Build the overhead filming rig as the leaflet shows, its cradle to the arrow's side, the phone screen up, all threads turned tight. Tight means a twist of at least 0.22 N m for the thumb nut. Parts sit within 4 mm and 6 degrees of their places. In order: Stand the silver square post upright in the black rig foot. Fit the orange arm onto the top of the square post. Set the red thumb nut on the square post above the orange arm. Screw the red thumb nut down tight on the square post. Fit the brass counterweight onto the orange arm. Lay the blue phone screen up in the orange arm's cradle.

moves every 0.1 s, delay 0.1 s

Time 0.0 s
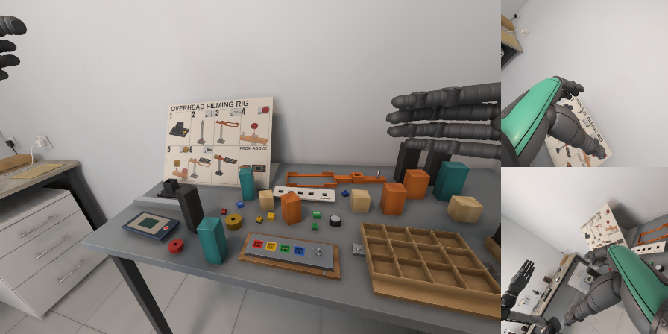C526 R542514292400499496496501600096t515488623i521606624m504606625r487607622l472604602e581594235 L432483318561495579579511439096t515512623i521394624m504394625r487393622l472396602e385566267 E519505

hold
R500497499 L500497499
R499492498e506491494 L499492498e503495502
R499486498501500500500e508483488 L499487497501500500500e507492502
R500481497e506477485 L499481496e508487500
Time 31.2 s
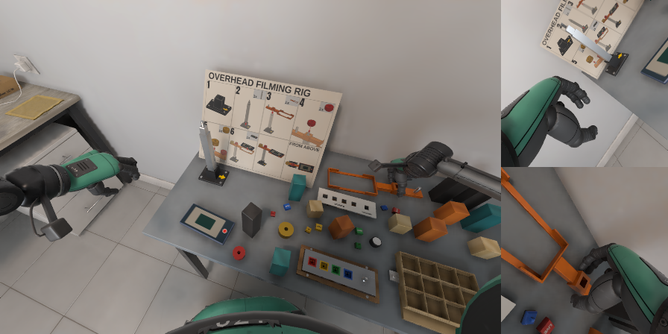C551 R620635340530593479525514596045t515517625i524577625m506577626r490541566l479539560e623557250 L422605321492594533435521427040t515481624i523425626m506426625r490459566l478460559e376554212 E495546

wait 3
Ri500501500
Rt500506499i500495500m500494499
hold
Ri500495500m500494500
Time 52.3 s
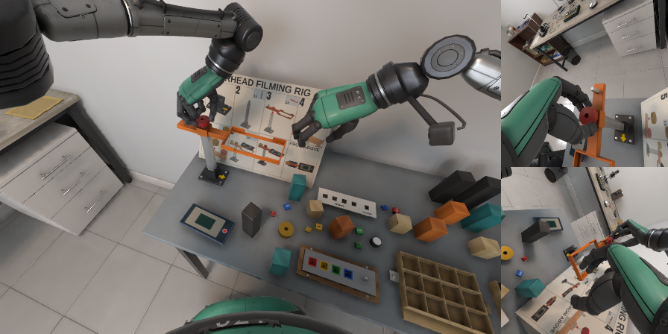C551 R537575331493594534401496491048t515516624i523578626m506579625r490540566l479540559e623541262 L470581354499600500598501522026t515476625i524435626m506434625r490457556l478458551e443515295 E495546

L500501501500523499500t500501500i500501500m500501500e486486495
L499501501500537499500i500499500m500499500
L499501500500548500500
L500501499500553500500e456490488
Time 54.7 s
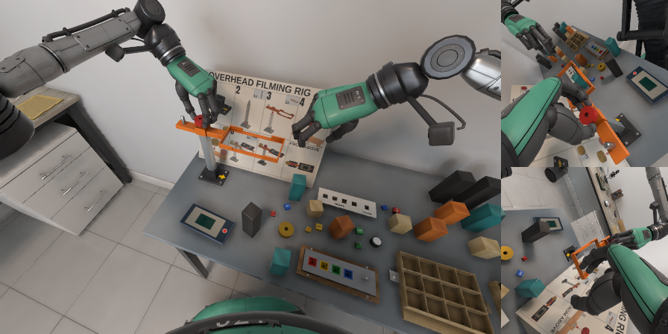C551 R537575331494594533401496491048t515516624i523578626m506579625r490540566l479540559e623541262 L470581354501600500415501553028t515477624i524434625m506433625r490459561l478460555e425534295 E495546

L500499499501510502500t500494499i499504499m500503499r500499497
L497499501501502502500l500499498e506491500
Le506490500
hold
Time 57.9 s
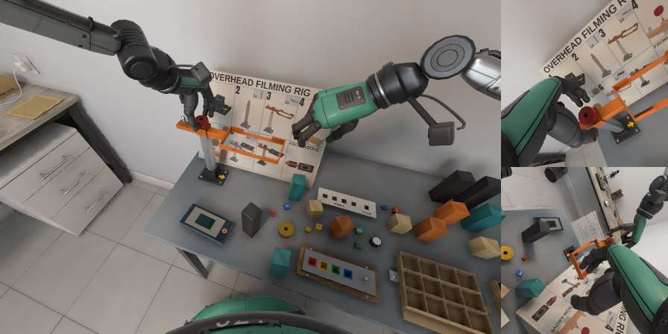C551 R537575331493594533401496491048t515516624i523578626m506579625r490540566l479540559e622541262 L470582353500600500469500405046t515484624i524423626m506422625r490460566l479461559e416489275 E495546

L501499500500461500500e506512513
L500500500500452500500e507522520
L500500501500446500500e513529526
L500501500500444500500
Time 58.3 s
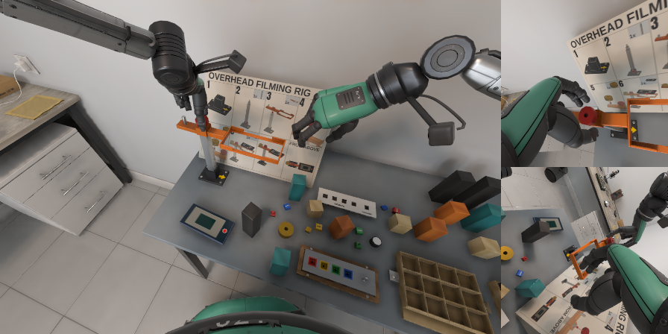C551 R537575331493594534401496491048t515516624i523578626m506579625r490540566l479540559e623541262 L470581354500600500517500402046t515484624i524423626m506422625r490460566l479461559e419493280 E495546

L501501500499444500500e536522524
L502501499499444500500e530534524
L501501498499444499500
L499502499499444499500
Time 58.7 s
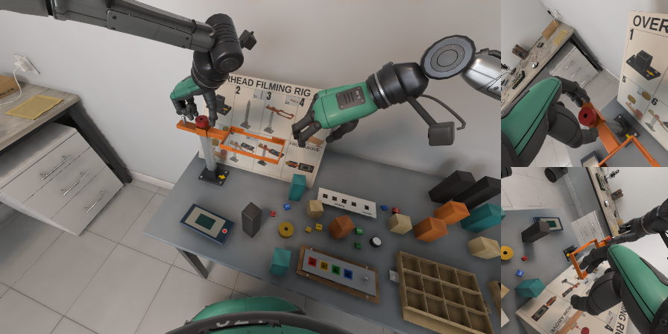C551 R537575331493594534401496491048t515516624i523578626m506579625r490540566l479540559e622541262 L470581354499600501589501455046t515484624i524423626m506422625r490460566l479461559e431505291 E495546

L500501499499444500500
L501501499499445500500t500499500i500502500m500501500
L500501499499454500500t500493500i500505500m500507500
L499501499499466500500t500490500i500505500m500510500e526516501
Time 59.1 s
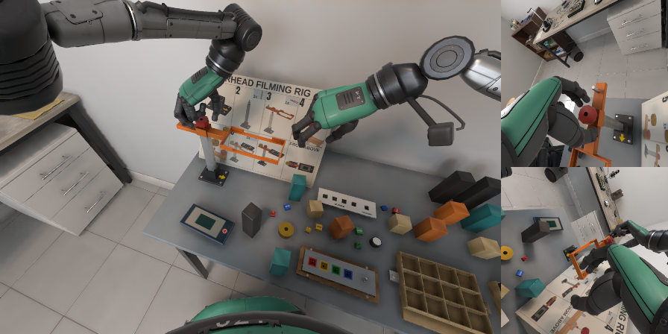C551 R537575331493594534401496491048t515516624i523578626m506579625r490540566l479540559e623541262 L470581354499600500593501537046t515484624i524423626m506422625r490460566l479461559e446518296 E495546

L499500500500481500500t500495500i500505500m500505500
L500498501501493500500t500496500i500506500m500505500
Lt500499500i500502500m500502500
Lt500491498i499504499m500505498r500499499l500500499
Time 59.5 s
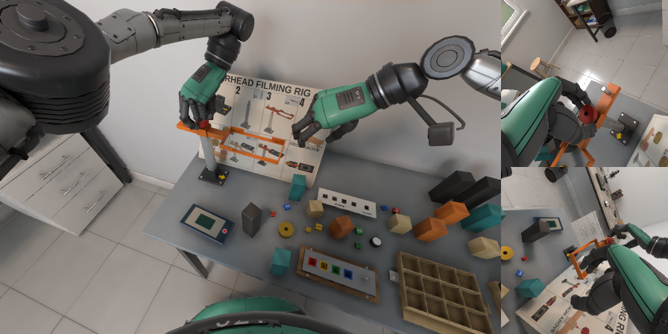C551 R537575331493594534401496491048t515516624i523578626m506579625r490540566l479540559e622541262 L470581354499600500576501565031t515476624i524430626m506430626r490460566l479461559e453523296 E495546

Lt501484496i499507498m500508497r500500497l501500497
L499500500500508500500t501486496i499506498
L499499500500518500500t501487497i499506499r500500497
L499499500500532500500t500488497r500500497l500500497
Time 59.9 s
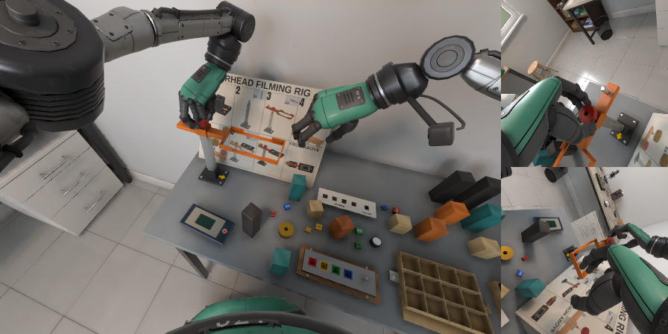C551 R537575331493594533401496491048t515516624i523578626m506579625r490540566l479540559e622541262 L470582354499600500581501559026t516474624i524432625m506433625r490460563l479461557e452522296 E495546

L499499500500545500500
L500499500501552500500t500489497m500506498r500500497e461479494
L500499500501554499500t499490498r500500497l500499498
L500499500500554499500t499491498i500505499e460479487
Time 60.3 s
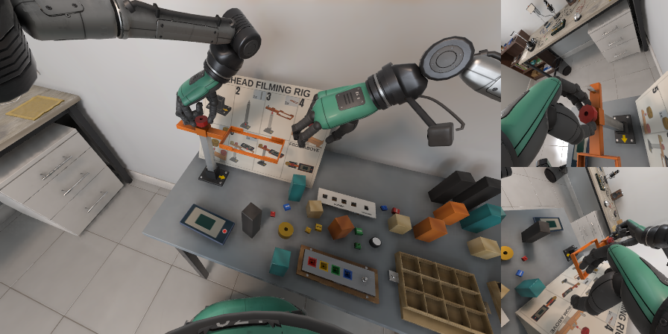C551 R537576331493594534401496491048t515516624i523578626m506579625r490540566l479540559e622541262 L470582354499600500600501495027t516474624i524432625m506433625r491460560l479461554e440514295 E495546

L500499499500553500500m500505499r499499498l500499498
L500499499500553501500t499491498i500504499m500504499
L500499499500553500500t499492498i499503499l500499499e456491480
L499499499500553500500t499493499r500499499l500499499
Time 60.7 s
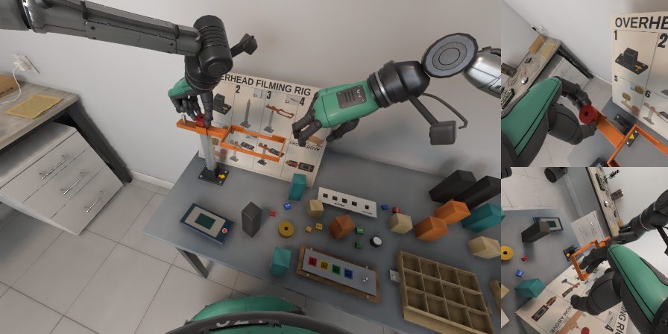C551 R537575331493594533401496491048t515516624i523578626m506579625r490540566l479540559e623541262 L470581354500600500573500431027t516474624i524432625m506433625r490459558l479460552e422506288 E495546

L499499499500553500500m500504499e457503478
L499499500500552500500r500498499
L499499500500550499500t499493498i500503499m500503499e467511481
L499499500500546499500t499494499i500502500r500499500l500500501
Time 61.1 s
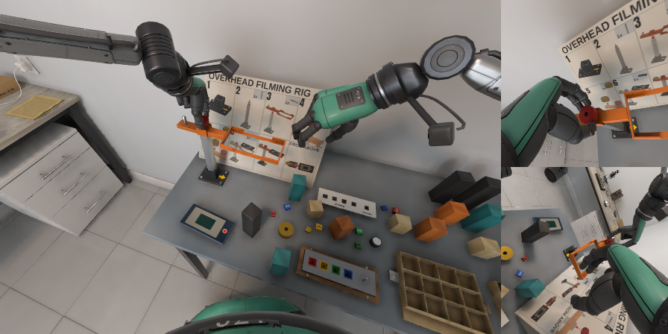C551 R537575331493594534401496491048t515516624i523578626m506579625r490540566l479540559e623541262 L470582354499600500492500400027t515475625i524432625m506433626r490458556l478459551e405507280 E495546

L499499501501541499500t499495499r500500501
L499499501500538499500
Re500501500 L499499501500538499500r500500501l501500501e490533502
L499500501499540499500t499495499m500503499e495543506
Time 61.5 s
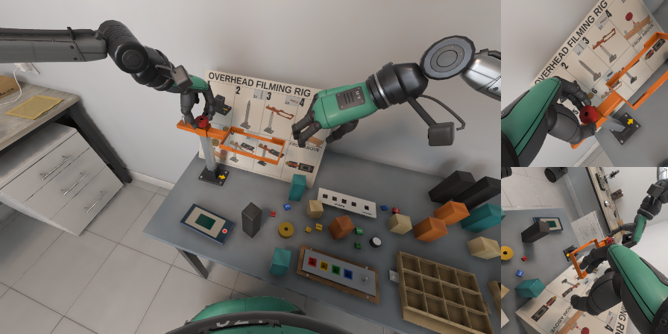C551 R537575331493594534401496491048t515516624i523578626m506579625r490540566l479540559e623541262 L470582354499600500436500423028t515475624i524431626m506433626r490458557l478459552e397514276 E495546

L498500500499542499500t499496499i500502499m500502499r500501501
L499500500500547500500t499497499i500501499r500501502l500501501
L501500500500551500500l500501502
L502500500500554500500t499495499i500502500m500503499
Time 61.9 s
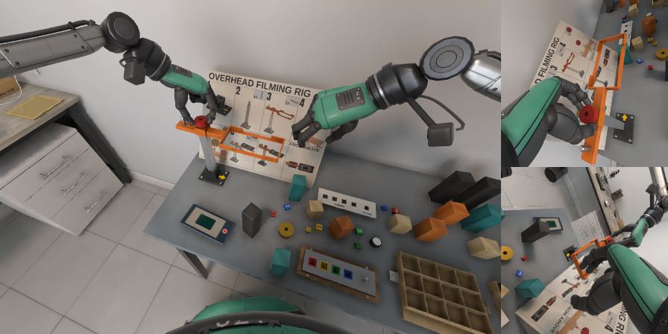C551 R537575331493594534401496491048t515516624i523578626m506579625r490540566l479540559e623541262 L469582354500600500405500470028t515475624i524431625m506432625r490458559l479459553e398529281 E495546

L501500499500554500500t499491498i499504499m500504498l501500500
L501501499500554500500t499489497i499505499m500506498r500499498l500499498
L501501499500553500500t499492498i499504499m500504498
L501500499500543501500t500498500i500501500m500501500r500500499l500500501
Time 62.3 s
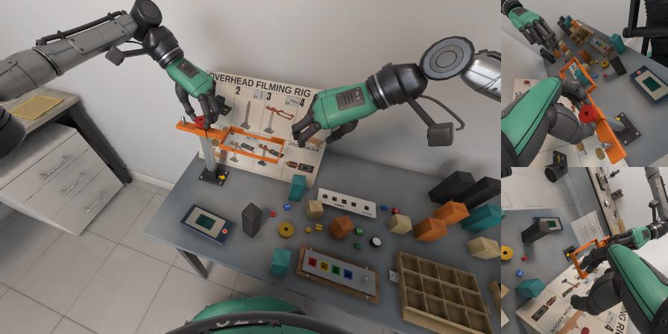C551 R537575331494594533401496491048t515516624i523578626m506579625r490540566l479540559e623541262 L470582354501600500417501555027t515474624i524431625m506433625r490458559l478459553e418534293 E495546

L501500499500530502500t500501500i500499500m500499500r500501501
L499500499500516502500t500502500i500498500m500498500
L499500499500503502500t500503500i500497500m500498500r500500501
L499500500500490501500t500503500i500497500m500497500e483497499
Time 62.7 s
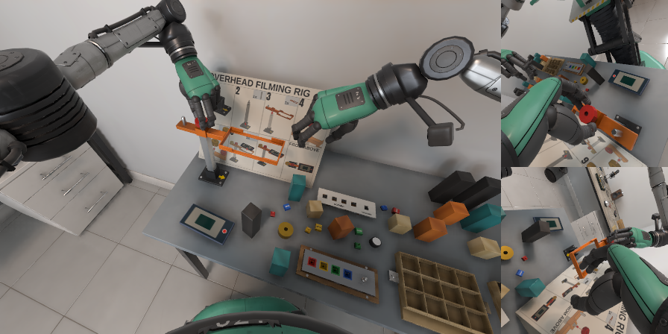C551 R537575331493594534401496491048t515516624i523578626m506579625r490540566l479540559e622541262 L470582354501600500443501582031t516476624i524430625m506431625r490459559l478460554e439534297 E495546

L499500501500478501500t500506500i500494500m500493500r500500501
L498499500500463501500t500506500m500493500r500501503l500501502
L499498500500451500500i500496500r500502503l501502503
L499498499500445499500r500502503l501501504e433499472
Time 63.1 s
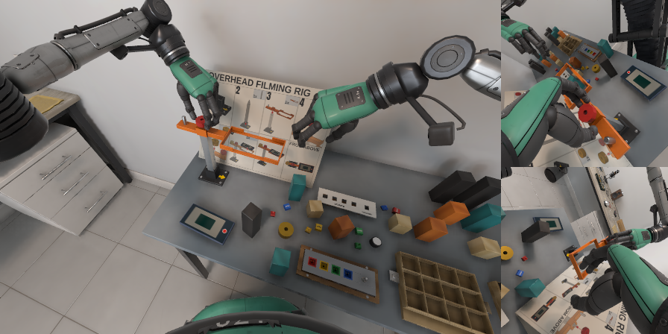C551 R537575331493594533401496491048t515516624i523578626m506579625r490540566l479540559e622541262 L469582354499600500415499552043t515482624i524424625m506424625r490459561l478460556e425533295 E495546

L499499499500444499500r500500502
L500499499500445499500r500500502e453489469
L501498500501446499500r500500502l500500501
L501499499501451499500r500500502e477473478
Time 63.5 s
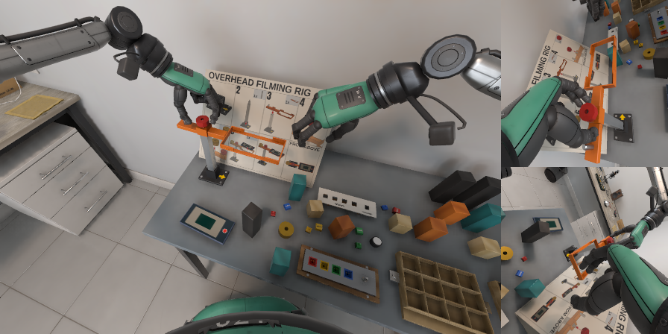C551 R537575331493594534401496491048t515516624i523578626m506579625r490540566l479540559e623541262 L469582354499600499404499474045t515483624i524423625m506423625r490460564l479461559e401531283 E495546

L501499499501457499500
L501499499501460499500
L501500499500460500500e503474496
L501499500500460500500
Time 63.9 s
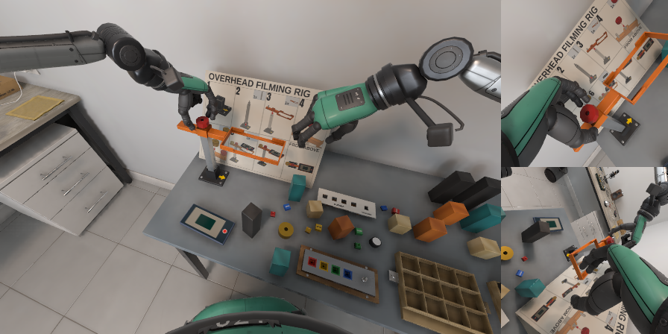C551 R537576331493594533401496491048t515516624i523578626m506579625r490540566l479540559e623541262 L469582354500600500439500421045t516483624i524423625m506423625r490460566l479461559e395521276 E495546

L501499500500458500500e515481507
L501499500500453500500
L501499501500448500500e531487519
L501500501500445500500
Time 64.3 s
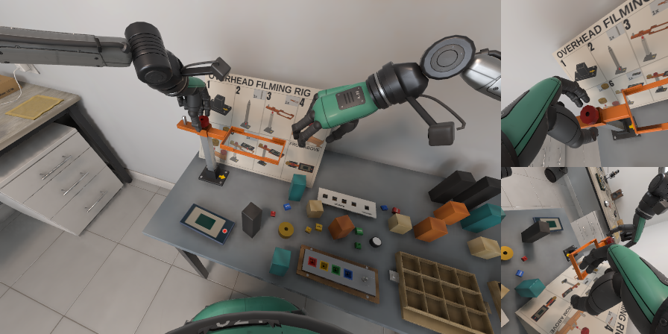C551 R537575331493594534401496491048t515516624i523578626m506579625r490540566l479540559e623541262 L470582354500600500500500400045t516483624i524423625m506423625r490460566l479461559e401512279 E495546

L501500500500444500500e544492523
L502500500499444500500
L501499500499444501500
L501501498499444501500e547512519
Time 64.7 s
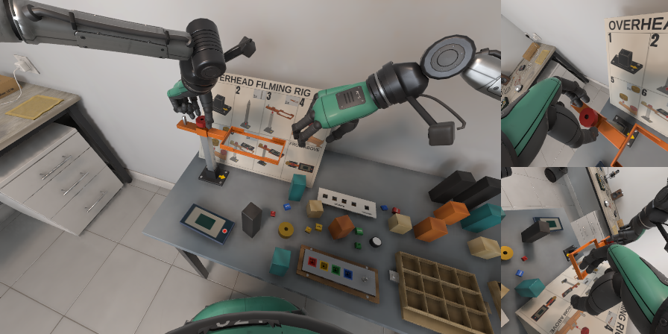C551 R537575331493594534401496491048t515516624i523578626m506579625r490540566l479540559e622541262 L470581354500600501574500433045t516483624i524423625m506423625r490460566l479461559e418509288 E495546

L501501498499444500500
L501500499498444500500
L501501499498445500500e542524510
L501501499499446500500
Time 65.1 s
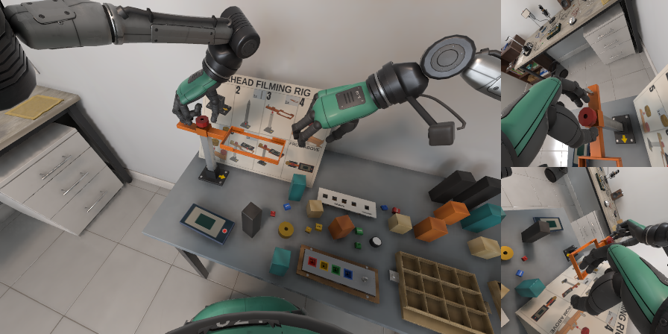C551 R537575331493594534401496491048t515516624i523578626m506579625r490540566l479540559e622541262 L470581354499600500599501510045t516483624i524423625m506423625r490460566l479461559e437516295 E495546

L500501499499450500500t499497500i500503500m501503500e543514501
L499501499499462500500t499495500i500509500m501509500e539505497
L500497501501473500500i500507500m500505500e531503495
L501498500501485499500t500496500m500505500
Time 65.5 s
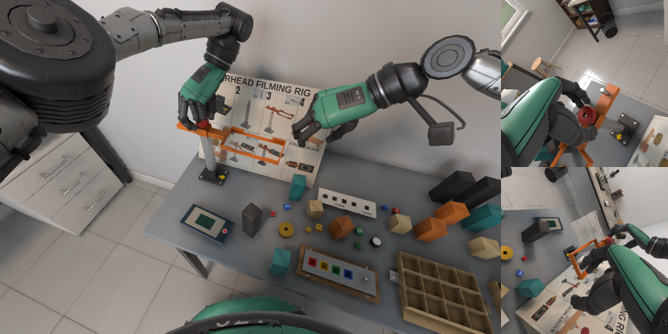C551 R537575331493594534401496491048t515516624i523578626m506579625r490540566l479540559e622541262 L470582354499600499573502569037t515480624i524428625m507428625r490460566l479461559e454523296 E495546

Lt500496500i500503500m500504500
hold
L499500500500500500500t500496500m500502500
Lm500502499
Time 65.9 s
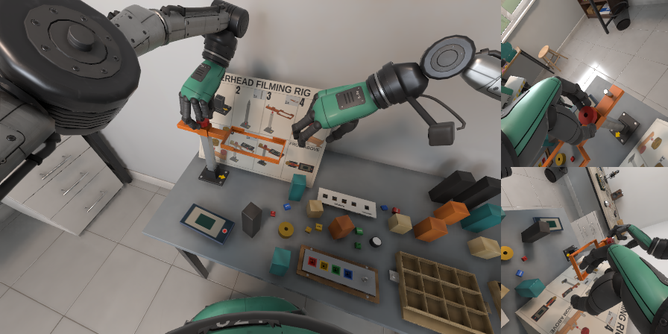C551 R537575331493594534401496491048t515516624i523578626m506579625r490540566l479540559e623541262 L470581354500600500566500575030t515477624i524432625m507432626r490460566l479461559e459524296 E495546

L500500500500502500500t501491498i499504499m500504498r500499498l500499498
L500500500500512500500t501488497i499506498m499506497r500500497l501500497
L499500500500524500500t501490498i499505499l501500497e485479500
L499500499500539500500t500490498i499506499m500506499r500500497l501500498e470475499
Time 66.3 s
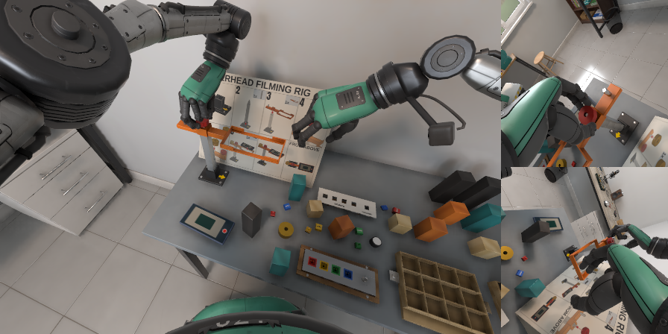C551 R537575331493594533401496491048t515516624i523578626m506579625r490540566l479540559e622541262 L470582354500600500575501566027t516475624i524433625m506433625r491460564l479461557e457521296 E495546

L500499499500550500500t499492498i499505499r500500497l500500498e461474496
L501498500501555500500t499491498l500500498
L500499500501556500500t499490498r500500497l500500498e459477491
L500500499500556500500i500505499l500499498e451491491
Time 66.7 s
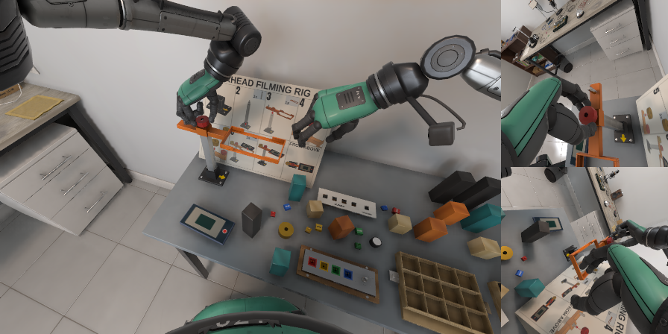C551 R537575331493594533401496491048t515516624i523578626m506579625r490540566l479540559e623541262 L470582354500600500600500498027t516475624i523433625m506433625r491460561l479461555e443510294 E495546

L500499499500555500500
L499499499501555500500t498491498i500504499m500505498r499499498l500499498
L499499499501555500500t498492498m500504498
L499499499500556500500t498493499i499503500m500504499l500499499e454499478
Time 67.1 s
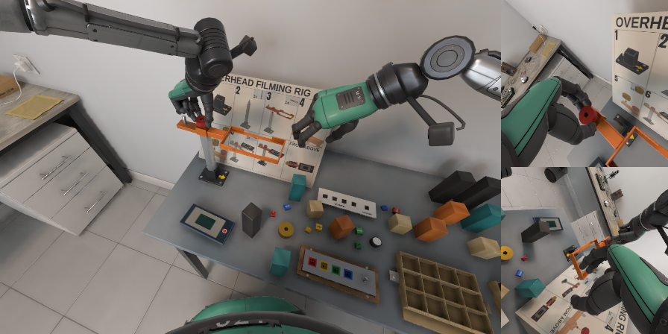C551 R537575331493594533401496490048t515516624i523578626m506579625r490540566l479540559e623541262 L470582354500600500566500424027t515475624i524433625m506433625r490460558l479459552e422506289 E495546

L499499500500555500500t498494499m500503499r500498499
L499499500500553500500i500502499r500498500e461510479
L498499500500551500500t499496499i500502499m500503499r500499501l500500501
L498500500500546499500t499497499i500501499m500502499r500500502l500501502e477511486
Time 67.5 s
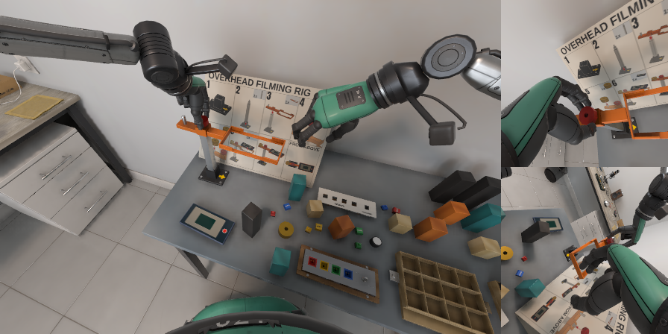C551 R537575331493594534401496491048t515516624i523578626m506579625r490540566l479540559e623541262 L470582353499600500490499401028t515476624i524433625m506433626r490458557l478459552e404508280 E495546

L498500501500540499500r500501502
L499499502500537499500t499495499m500503499r500501502l501501502
Re500499500 L500500501500537499500t499492499i500503500m500504499r500500501l501500501e491533502
L499500501500539499500t499490498i499505499m500505498r500499499l500499499e495543506
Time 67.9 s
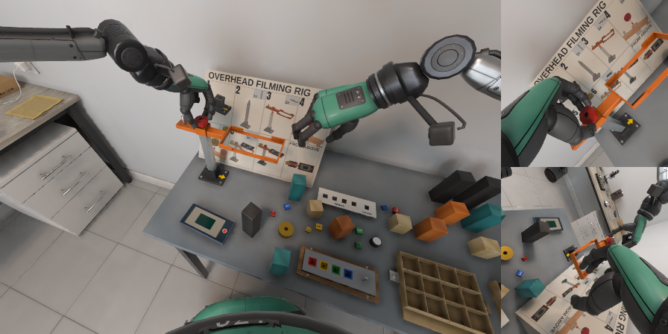C551 R537575331493594534401496491048t515516624i523578626m506579625r490540566l479540559e622541262 L470581354499600500435500424028t515476624i524433625m506433625r490459560l479460554e396514276 E495546

L498500500499541500500r500499498l500499498
L499501500499546500500t499492498r500499497
L500501500499551499500t498494499i500504500m500504499
L501501500499554499500r500500499
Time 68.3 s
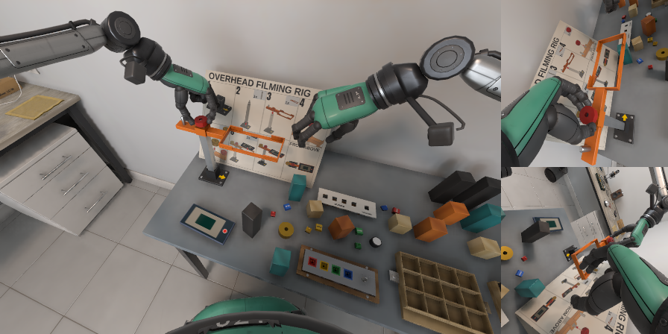C551 R537575331493594534401496491048t515516624i523578626m506579625r490540566l479540559e623541262 L469582354500600500402500479027t515475624i524433625m506433625r490458558l478459552e399529281 E495546

L501501499500556500500t498495499i500504499r500500501
L501501499500556500500t498495499i499503499l500500501
L501502499499553501500t499497499i499502499m500503499r500500501
L501502499499543501500t500499500i500501500m500501500
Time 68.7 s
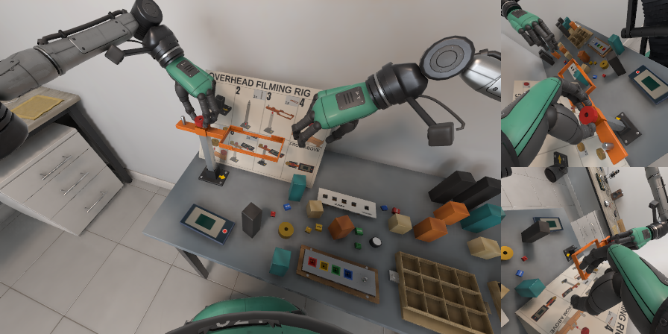C551 R537575331494594534401496491048t515516624i523578626m506579625r490540566l479540559e623541262 L469582354501600501413501549027t514475624i524433625m506433626r490458558l478459553e419534293 E495546

L501501499500532501500t501500500i500500501m500499500r500500499l500500499
L500501499500517502500t500501500i500498500m500498500
Lt500501500i500498500m500497500
L499500500500492501500t499502500i500497500m500497500
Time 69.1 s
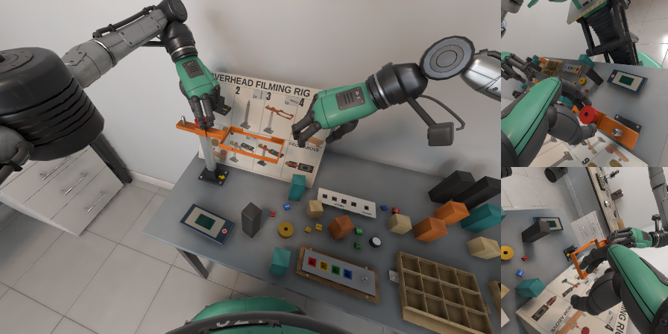C551 R537575331493594534401496491048t515516624i523578626m506579625r490540566l479540559e622541262 L469582354501600500445501584030t515477625i524432626m506431626r490458557l478459552e441533298 E495546

L499500500500480501500t500505500i500494500m500495500r500500501l500500501e461499496
L498500500500465500500t500507500i500491500m500492500r500502503l500500503
L499499499499453500500t500505500i500493500m500494500r500503504l501502505
L499497499499447499500i500497500r500501506e433499474
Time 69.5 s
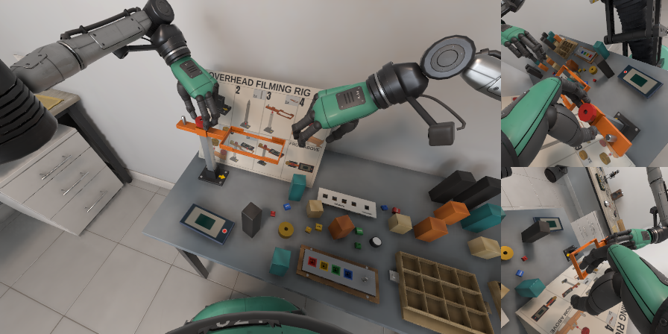C551 R537575331493594533401496491048t515516624i523578626m506579625r490540566l479540559e622541262 L469582354499600500418499558043t515482625i524424626m506424626r490459559l478459554e428533295 E495546

L500498499500444499500r500500504l500500502
L500499499500444500500r500499503l500500502
L501499499500446499500r500500502e461486472
L501499499501451499500r500500502l501501502e473477477
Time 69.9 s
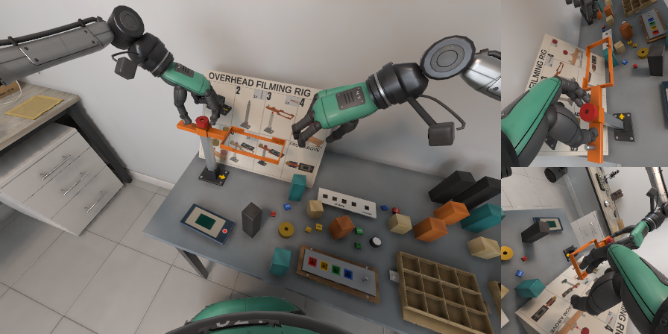C551 R537575331493594534401496491048t515516624i523578626m506579625r490540566l479540559e623541262 L469582354499600499402499480046t515484625i524423626m506423626r490459564l478460558e403532284 E495546

L501499499501456499500
L501498499501459499500e493473489
L501500499500460499500
L502499500500460499500e507475500
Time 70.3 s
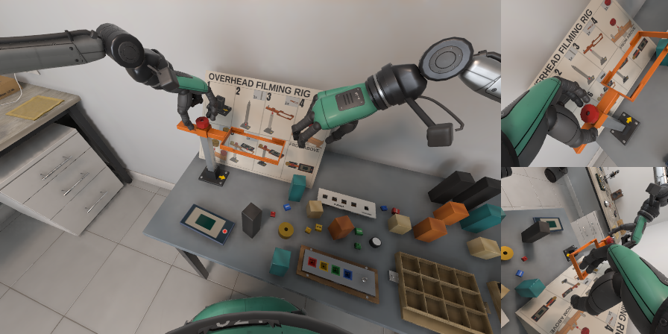C551 R537576331493594534401496491048t515516624i523578626m506579625r490540566l479540559e623541262 L469582354500600500434500425046t515484625i524423626m506423626r490460566l479461559e395523277 E495546

L501501500500459500500
L501499500500455500500e520482511
L501499500500451500500
L501500500500448500500e535488521
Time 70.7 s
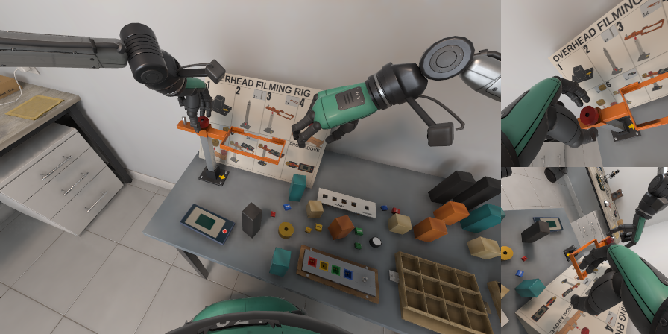C551 R537575331493594533401496491048t515516624i523578626m506579625r490540566l479540559e623541262 L470582354500600500492500400046t515484625i524423626m506423626r490460566l479461559e399513278 E495546

L501499501500445500500
L501499500499444501500
L501500499499444501500e549502523
L501501499499444500500
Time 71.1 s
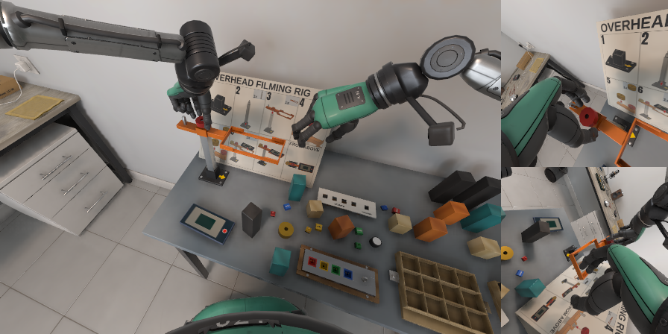C551 R537575331493594534401496491048t515516624i523578626m506579625r490540566l479540559e623541262 L470582354500600501567501425046t515484625i524423626m506423626r490460566l479461559e415510287 E495546

L501500499499444500500
L501501498498444500500e545519515
L501501499498444500500
L501500500499444500500
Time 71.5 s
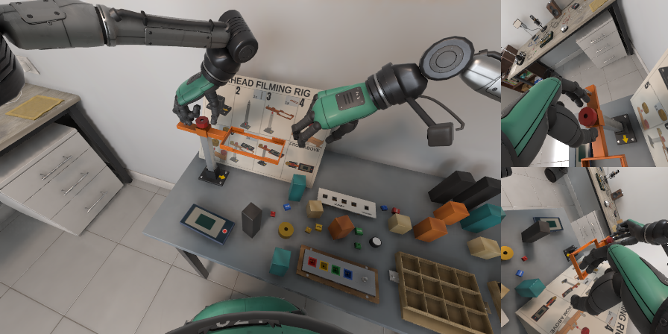C551 R537575331493594534401496491048t515516624i523578626m506579625r490540566l479540559e622541262 L469582354500600501599500489046t515484625i524423626m506423626r490460566l479461559e434516295 E495546

L500501499499446500500t500497500i500504500m500503500e544516503
L499502498499456500500t500495500i500507500m500506500e541506499
L500498500501469500500t500495500e533502497
L501497501501484500500t500495500i500507500m500506500
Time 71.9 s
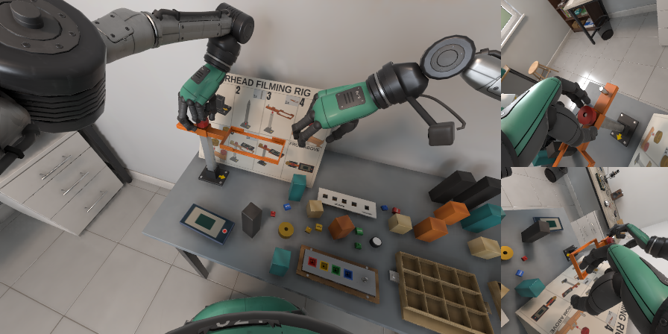C551 R537575331493594533401496491048t515516624i523578626m506579625r490540566l479540559e622541262 L470582354499600499575501566039t515481625i524427626m506427626r490460566l479461559e453522296 E495546

Lt500495500m500505500
Lt500495500
Lt500497499i499503499m500502499
Lt501494498i499505498m500503498r500500498l500500499
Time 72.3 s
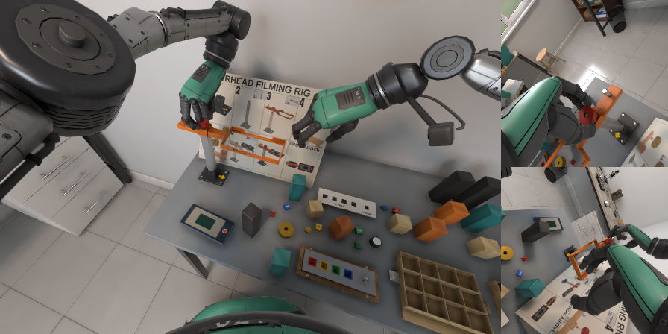C551 R537575331493594534401496491048t515516624i523578626m506579625r490540566l479540559e623541262 L470582354499600500569501572030t515476625i524432626m506431626r490460566l479461559e458524296 E495546

L500500499500509500500t501492498i499506498m500504498r500500497l500500497
L499500499500521500500t501491498m500504499l501500497
Re500501500 L499500499500536500500t500489498i499506499m500504499r500500497e470479499
L500499500500549500500t500491498i499505499r500500497l501499498
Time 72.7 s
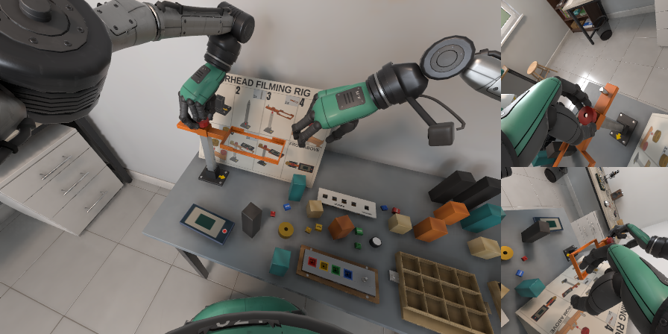C551 R537575331493594533401496491048t515516624i523578626m506579625r490540566l479540559e622541262 L469582354499600500583501556027t516476624i524434625m506433625r491460563l479461557e454519296 E495546

L501499501501555499500t500490498l500500498
L500499499500555500500i500506499m500504499r499500497l500500498
L500499498500555500500t499489498l500500498e453487490
L500499499500555500500i499507499m500505499r500499497l500499498e448497489
